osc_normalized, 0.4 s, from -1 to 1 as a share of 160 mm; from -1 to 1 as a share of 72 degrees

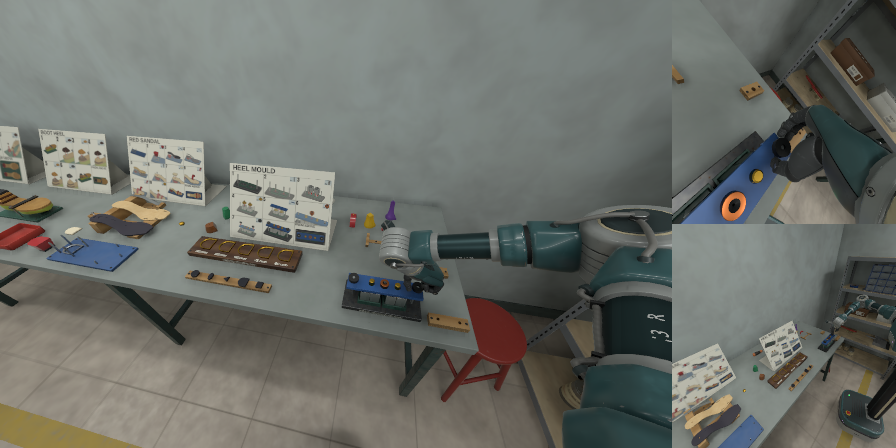R 485 -267 106, 0 0 -100, 9 -100 0, 35, tips 15 22 124, 23 71 125, 7 72 125, -10 41 65, -21 39 59. Base. Camera 138 -10 662, 75 -5 -66, -7 -100 0

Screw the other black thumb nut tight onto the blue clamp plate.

[-0.004, -0.001, -0.001, 0.000, 0.006, 0.652, 0.28, 0.000, 0.000, 0.000, 0.000, 0.000, 0.000, 0.000, 0.000, 0.000, 0.000, 0.000, 0.000, 0.000, 0.000, 0.000, 0.000, 0.000, 0.000]
